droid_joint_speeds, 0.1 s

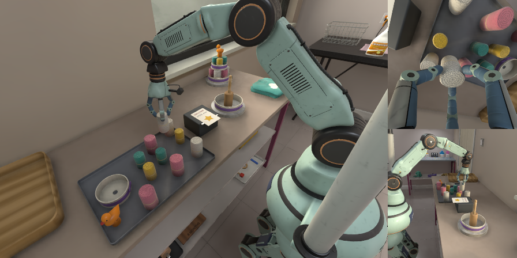R joints -15 35 74 7 68 -75, 554 181 170, -6 12 -99, 4 99 12, 43, tips 0 -30 146, 26 15 146, -26 14 146. Torso joints 311. Base. Camera 9 504 595, 56 -52 -64, -71 -71 -5

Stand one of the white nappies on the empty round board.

[0.25, -0.24, -0.10, 0.00, 0.36, -0.21, 0.80, 0.000, 0.000, 0.000, 0.000, 0.000, 0.000, 0.000, 0.000, 0.000, 0.000, 0.000, 0.000, 0.00]
